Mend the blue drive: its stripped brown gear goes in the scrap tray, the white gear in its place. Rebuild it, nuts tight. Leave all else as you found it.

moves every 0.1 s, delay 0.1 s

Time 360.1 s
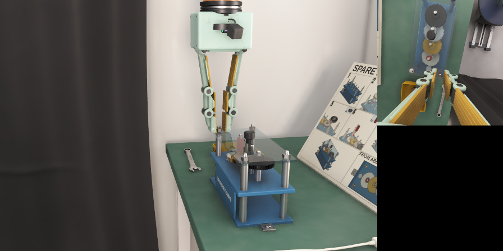C514 R519554472500600500407500464020e474397390

R500500500500458500500
R500500500500457500500
R500500500500457500500
R500500500500458500500
R500500500500458500500
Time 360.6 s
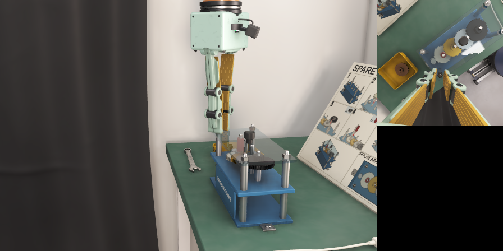C514 R519554472500600500458500409020e474397390

R500500500500458500500
R500500500500458500500
R500500500500458500500
R500500500500458500500
R500500500500458500500
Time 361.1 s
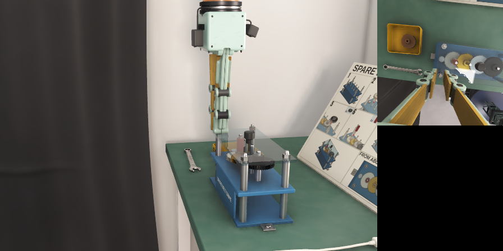C514 R519554472500600500532500405020e474397390

R500500500500457500500
R500500500500458500500
R500500500500458500500
R500500500499458500500
R500500500500458500500
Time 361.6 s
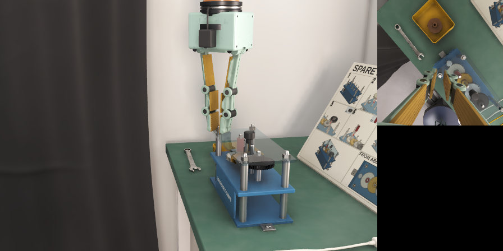C514 R519554472500600500589500454020e474397390

R500500500500458500500
R500500499500458500500
R500501500500457500500
R500500500500457500500
R500500500500458500500
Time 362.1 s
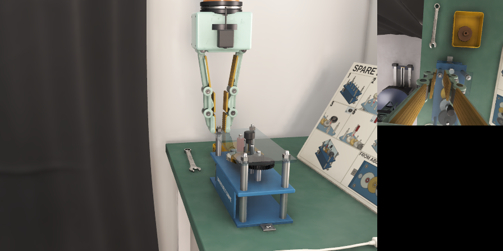C514 R519554472500600500596500529020e474397390

R500500500500462500480
R500500500500476500500
hold
hold
hold
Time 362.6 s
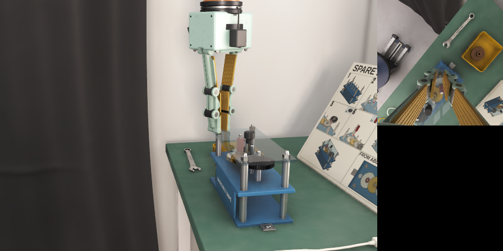C514 R519554472500600500574500567012e474397390

hold
hold
hold
R500500500500517500500
R500500500500535500500
R500500500500544500500
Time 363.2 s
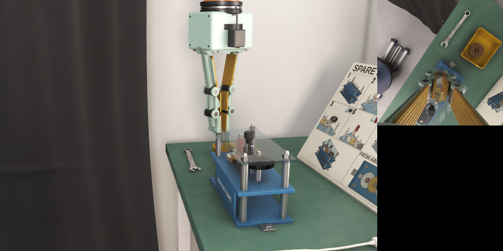C514 R519554472500600500588500547012e474397390

R500500500500543500500
R500500500500543500500
R500500500500543500500
R500500500500543500500
R500500500500543500500
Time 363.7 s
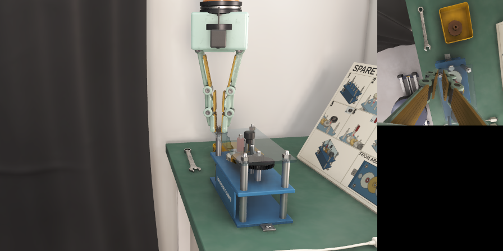C514 R519554472500600500596500471012e474397390

R500500500500543500500
R500500500500543500500
R500500500500543500500
R500500500500543500500
R500500500500543500500
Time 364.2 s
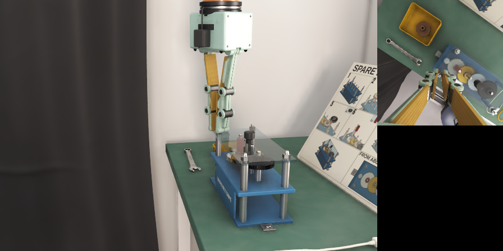C514 R519554472500600500548500412012e474397390

R500500500500543500500
R500500500500543500500
R500500500500544500500
R500500500500544500500
R500500500501543500500
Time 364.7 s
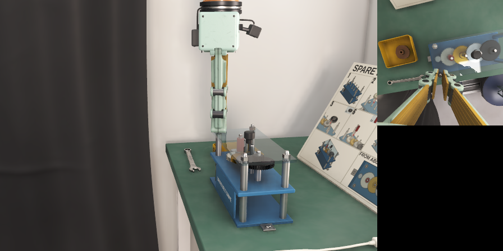C514 R519554472500600500471500404012e474397390

R500500500501543500500
R500500500500543500500
R500500500499541500500
R500500500500526500500
R500500500501511500500
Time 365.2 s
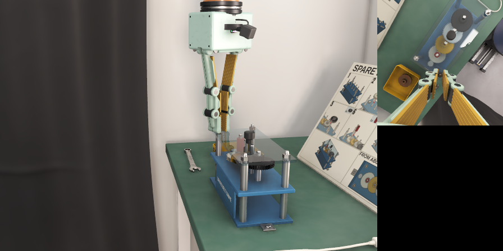C514 R519554472500600500417500444013e474397390

hold
hold
R500500500499500500511
hold
hold
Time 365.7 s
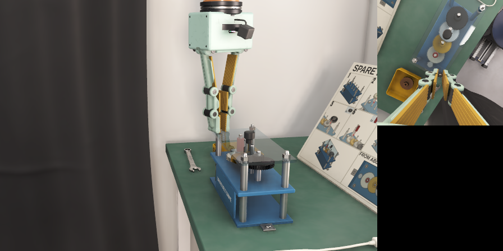C514 R519554472500600500416500445017e474397390

hold
R500500500
R500493500
R500484500500499500500
R500474500500493500500
R500471501500485500506
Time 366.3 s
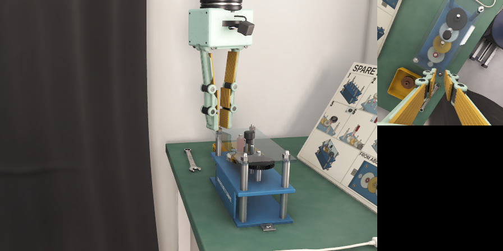C514 R519550472500600500417500444024e473394388

R498478504500473500500
R496489509499463500500
R494499517499457500500
R492501523499456500500
R490500528500456500500
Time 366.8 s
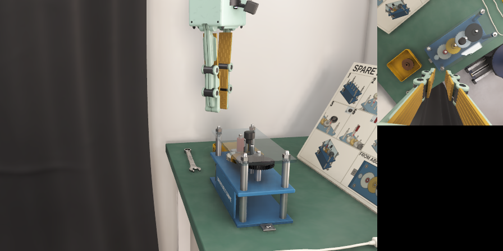C514 R517542477500600500462500407030e470395390

R488500533500456500500
R487501536500456500500
R486502538501456500500
R486503537501456500500
R486506537501457500500
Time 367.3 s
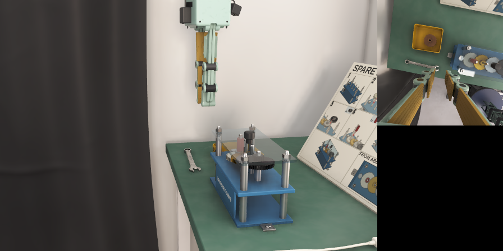C514 R511542494500600499540499408030e467405400

R487519538501457500500
R487532537502456500500
R488544534502456500500
R489548529502456500500
R492549523502457500500
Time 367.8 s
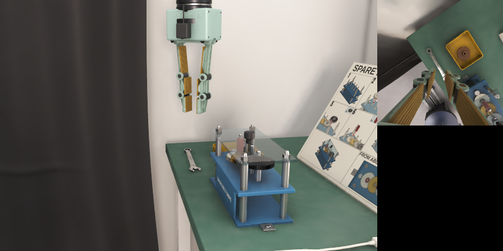C514 R504556512500600498593499464030e464426414

R494548517502460500500
R497537510502472500500
R499526505502485500500
R500512501502495500500
hold
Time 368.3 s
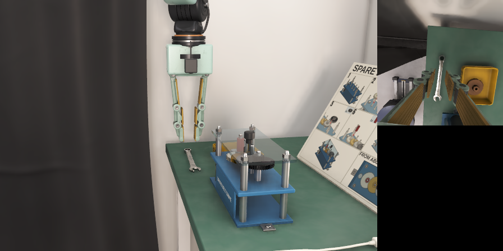C514 R501575518500600498599500514030e465438420

hold
hold
R501502500
R501506500
R500516500
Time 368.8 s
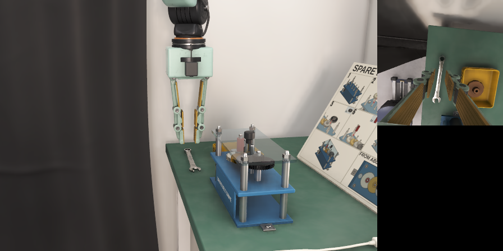C514 R501575518500600500599500514030e465438420

R500524500
R500524500
R500518500
R500510500
R500506500
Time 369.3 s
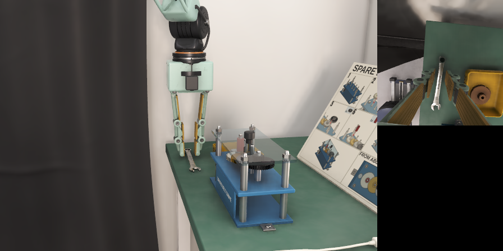C514 R501585518500600499599500514030e465444422

R500503500
hold
hold
R500501500500500500490
R500501500500500500490
R500501500500500500490
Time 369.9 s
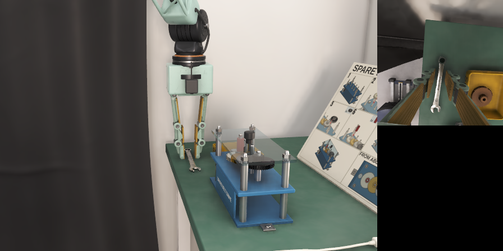C514 R501586518500600500599500514030e465444422

hold
R500500500500500500479
hold
hold
hold
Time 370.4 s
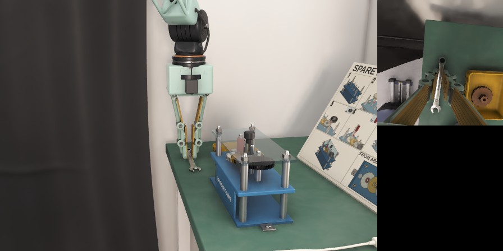C514 R501586518500600500599500514012e465444422

hold
hold
R500492500500499500500
R500482500500496500500
R499467499500486500500
R498458495500475500500
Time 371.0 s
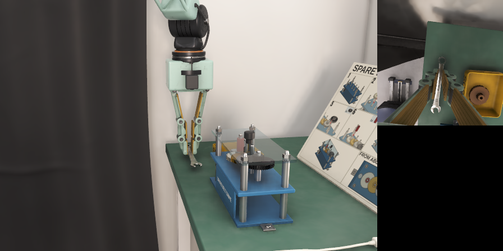C514 R501580518500600501597500523012e465439420

R496452485499468500500
R493451475499465500500
R489452464498465500500
R486454455498466501500
R484456449497466501500
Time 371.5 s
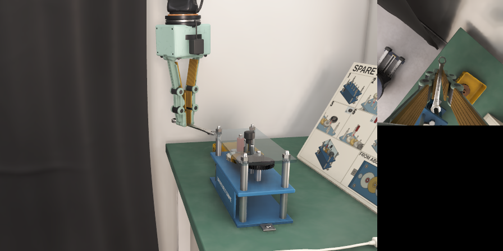C514 R497556504501600503567497574012e460411407

R484459446497465501500
R483470446496464501500
R483483446496464501500
R486496454496472501500
R489502464497482501500
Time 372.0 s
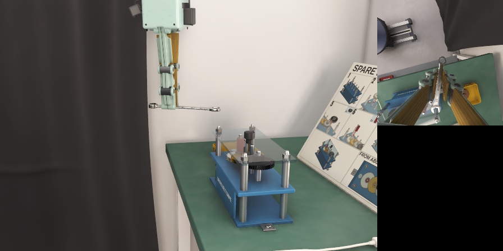C514 R489543477501600503512497599012e455386388

R493512478497491501500
R496524489
R499527497498499500500
R500521499
R499511499
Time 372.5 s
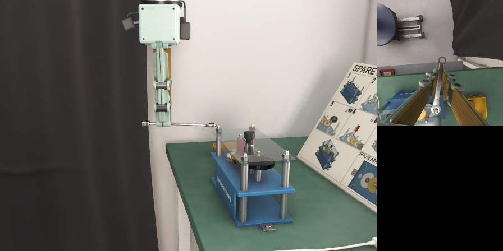C514 R487552471500600499504501600012e456388390

R499506500
R500504500
hold
hold
hold
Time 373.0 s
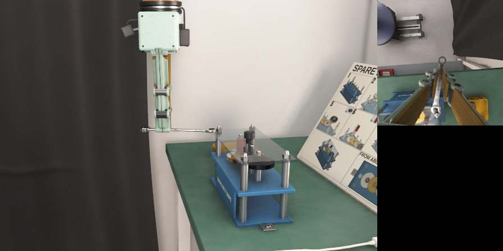C514 R487554471500600500504500600012e456389391

hold
R501499501
R504499501
R505500501
R506500501
R506500501
R505500501
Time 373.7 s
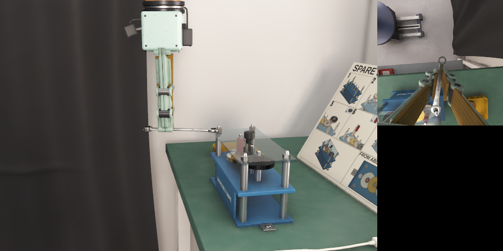C514 R489554472500600500504500600012e457389391

R505500502
R505499502
R504499501
hold
hold
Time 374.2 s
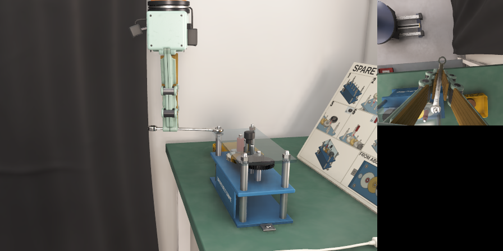C514 R492554472500600500504500600012e458390391

R501500508500508500500
R502500517500515500500
R504500521500519500500
R505501520502519499500
R506501519503518499500
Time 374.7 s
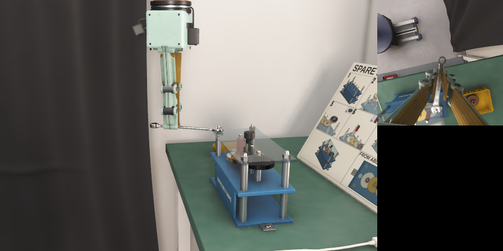C514 R492554478499600497525503597012e459395396

R507501519503518499500
R509501519503519499500
R511501518503519499500
R512501517503519498500
R513501516503518498500
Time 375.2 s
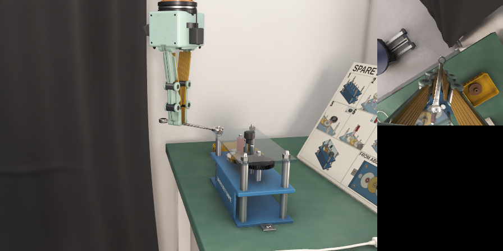C514 R496554487499600497556503583012e461401400

R514501516503518498500
R516500515503519499500
R517500514503519499500
R518500513503519498500
R519501512502519498500
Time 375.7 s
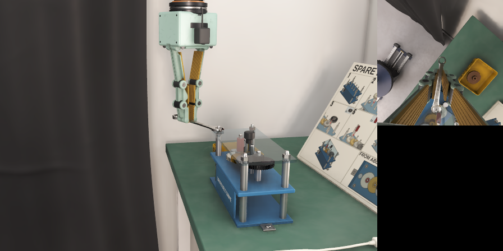C514 R502554493498600498580502560012e465407403

R520501511502519498500
R521501510502519497500
R522500508502519497500
R523500507502519497500
R524500505502519498500
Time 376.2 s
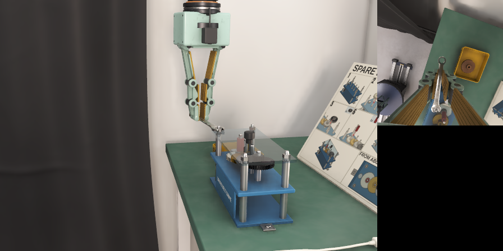C514 R510554498498600498595502530012e470414405

R524500504502519497500
R524500502502520497500
R525500501501520497500
R525501499501520497500
R525501497501520497500
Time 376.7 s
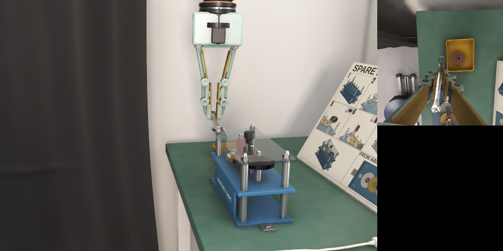C514 R519554499497600499600503496012e475418405

R525500495501519497500
R525500493501520497500
R525500492500520497500
R524501490500520497500
R524501488499520497500
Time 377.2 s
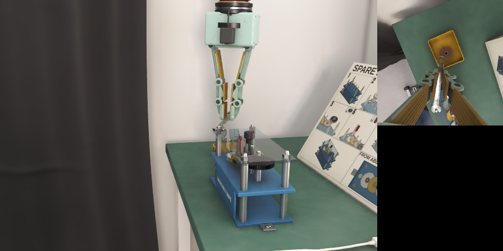C514 R528554498497600501593503463012e480419403

R523501486499520497500
R522500485499520497500
R521500483498520497500
R520500481498520497500
R519500480498520497500
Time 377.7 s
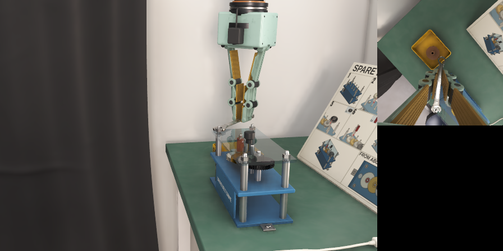C514 R537554493498600502575503434012e485417400

R518501478498520498500
R517501477497520498500
R515501477497519498500
R511500482496513498500
R507500487
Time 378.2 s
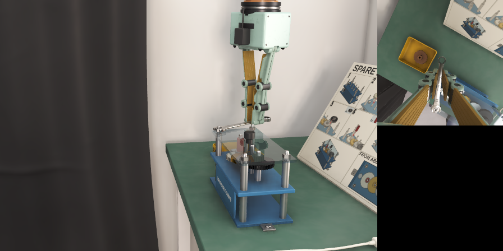C514 R543554486499600504551503414012e487413395

hold
hold
R500500498498497500500
R497500504498493500500
R499501506
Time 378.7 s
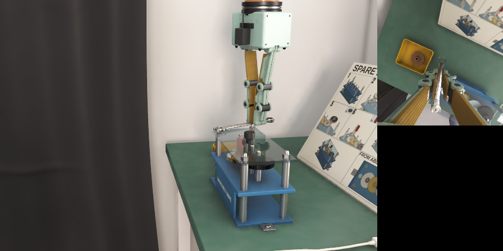C514 R543554486499600502551502414012e487415397

R503500506499496499500
R507499507
R508498508
R506492506
R503483502
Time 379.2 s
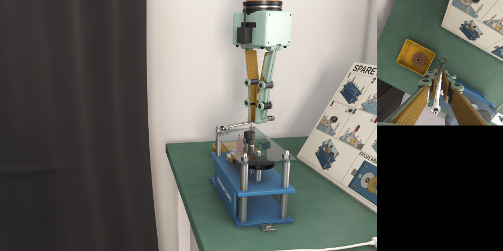C514 R545553490500600500554500416012e488420399

R503471495
R507466487
R514474476500501501500
R521485466499502501500
R527497457499502501500
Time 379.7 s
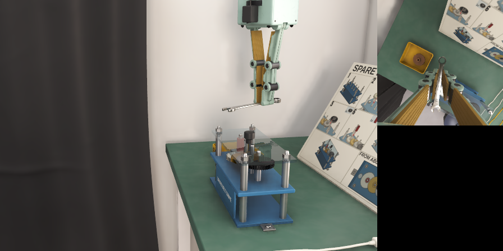C514 R549540484501600501554501416012e489409391

R529498452499502501500
R530499451499502500500
R530499451499502500500
R529500452498502500500
R528500453
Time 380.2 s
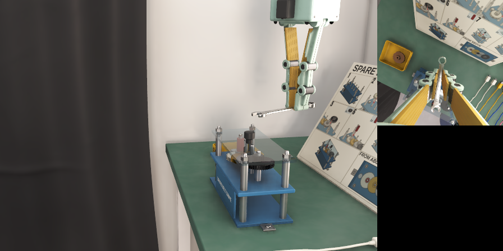C514 R564540460500600502551501414012e497400377

R524504461498501500500
R519510470
R511521482
R505530492
R501529498
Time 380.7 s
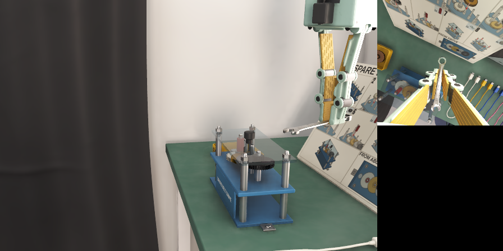C514 R574546444499600500550501413012e504401372

R500520500
R500509500
R500505500
R500503500
R500502500
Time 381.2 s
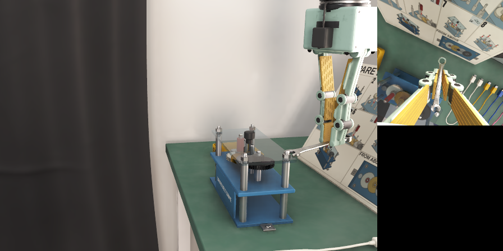C514 R574553444499600499550500413012e506405373

hold
hold
hold
R498500498
R497501497
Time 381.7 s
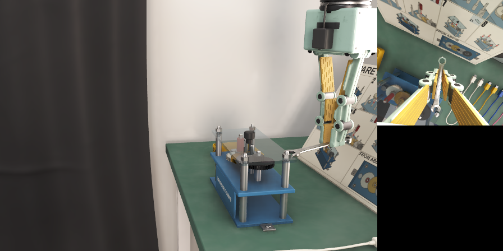C514 R574554444499600500550500413012e505404373

R496500496
R496500496
R494500495
R495500496500500500500
R496500496
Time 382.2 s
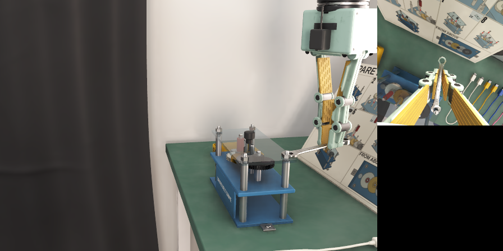C514 R572554442500600500550500413012e504402372

R497500496
hold
hold
hold
R503500492500508500500
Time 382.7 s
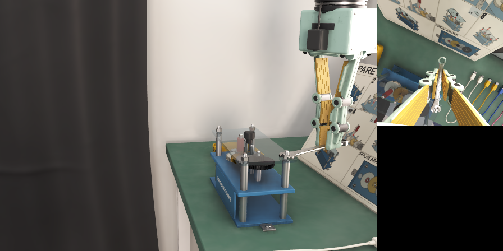C514 R571554440500600500550500413012e504401372

R506499485500515500500
R507499481500519500500
R506500481499519501500
R505500480498519501500
R503500479498519501500
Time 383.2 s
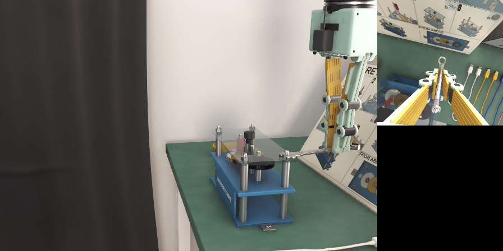C514 R574554433500600502524502403012e506398366

R502499479498519500500
R500499479497519501500
R499499479497519501500
R498500479497519501500
R496499479498519501500
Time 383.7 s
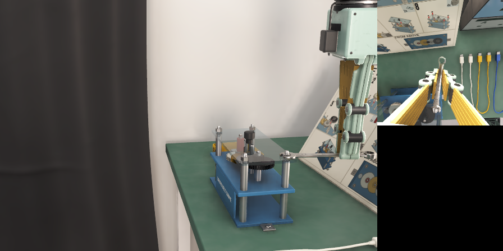C514 R575554424501600502490502401012e506394361

R494499479498519502500
R493499479498519502500
R492500479497519502500
R490500480497519502500
R489500480497519503500
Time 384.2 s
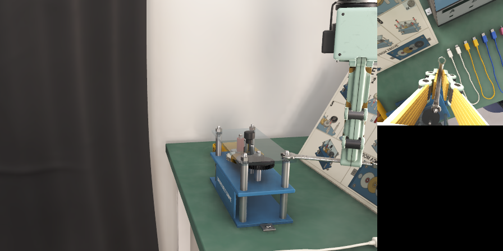C514 R573554415502600502457503410012e505389356

R487500481498519503500
R486500481498519503500
R484499482498519503500
R483499483498519503500
R482499485498519504500
